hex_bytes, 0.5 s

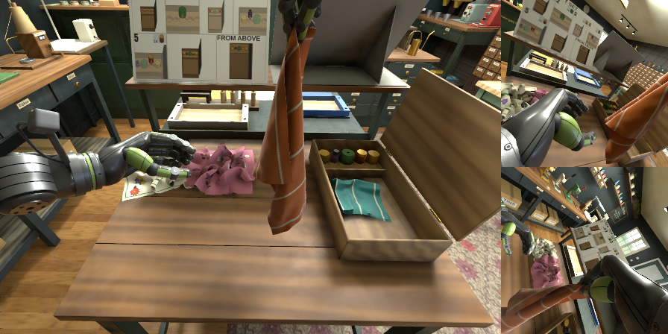R 65 64 361, 7 95 31, -69 -18 70, 0, tips 11 45 125, 21 51 126, 2 52 127, -13 47 122, -28 49 109. L -118 272 336, 92 39 8, 6 6 -100, 40, tips 15 -19 125, 21 -74 125, 4 -74 125, -13 -75 122, -27 -77 109. Base. Head 0 40. Camera 539, 1 65 76, 100 -1 0

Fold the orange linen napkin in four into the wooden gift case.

800800800800800800FFF8008008008008008008008008008008008008008008007BB8008DE94291E6F1938800800800800800800800800800800800800800800800800800800800800
